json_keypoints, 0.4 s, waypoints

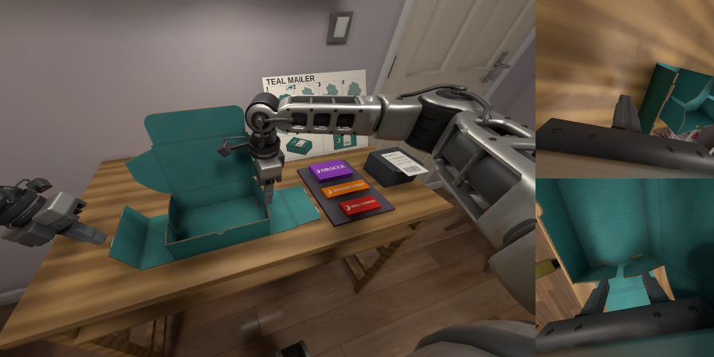R 459 -119 81, 1 1 -100, 100 1 1, 56. L 454 275 49, 0 -41 -91, 1 -91 41, 0. Base. Head -17 41. Camera 119 -25 433, 72 -22 -66, -29 -96 0
{"right": {"points": [457.6, -120.3, 201.4, 421.4, -119.8, 80.9, 497.5, -119.1, 82.0]}, "left": {"points": [453.7, 323.8, 158.1, 454.3, 265.7, 52.6, 454.1, 284.0, 44.5]}, "base": [0.0, 0.0, 0.000], "head": [-0.299, 0.722]}

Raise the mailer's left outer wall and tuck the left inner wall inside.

{"right": {"points": [457.6, -120.0, 191.5, 418.9, -120.0, 71.5, 496.5, -119.0, 71.5]}, "left": {"points": [455.0, 254.6, 135.6, 455.2, 214.1, 22.2, 454.9, 233.4, 17.1]}, "base": [-0.1, 0.0, 0.000], "head": [-0.297, 0.722]}
